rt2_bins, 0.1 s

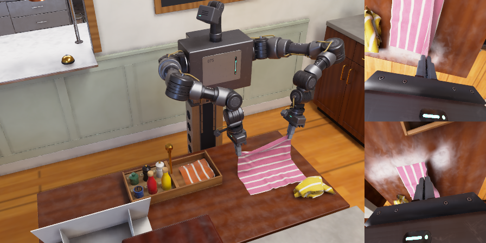R 517 -84 135, 11 11 -99, -99 0 -11, 2. L 502 197 140, 11 -22 -97, -99 1 -11, 2. Base. Camera 1726 -731 1272, -78 25 -57, 33 94 -4

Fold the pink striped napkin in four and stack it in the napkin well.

0 122 128 122 128 127 128 246 121 128 121 128 128 128 246 128 128 128
